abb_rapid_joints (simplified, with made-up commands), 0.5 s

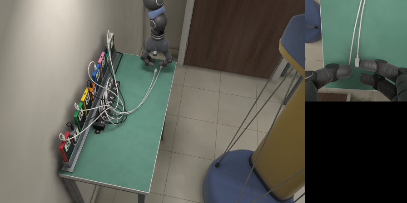R joints -6 80 -28 113 -61 -22 146, 413 -588 853, -1 2 -100, 80 -60 -2, 14, tips 0 -19 159, 15 17 160, -15 17 160. Torso joints 928. Base. Camera 896 324 1889, -28 -54 -79, -91 41 4
MoveAbsJ [-6.4,79.6,-28.3,112.9,-61.5,-21.8,146.3], v10, fine, tool0;
g_MoveTo 13.9;
Set_thumb [0.0,-19.0,159.0];
Set_index [15.2,17.2,160.3];
Set_middle [-15.2,17.4,160.0];
Set_torso [928.4];
Set_base [0.0,0.0,0.0];

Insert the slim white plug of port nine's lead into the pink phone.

MoveAbsJ [-3.8,73.8,-29.7,107.6,-63.9,-23.5,142.4], v100, fine, tool0;
g_MoveTo 13.7;
Set_thumb [0.0,-19.0,159.2];
Set_index [15.2,16.8,159.9];
Set_middle [-15.2,17.3,159.6];
Set_base [0.0,-0.1,0.0];
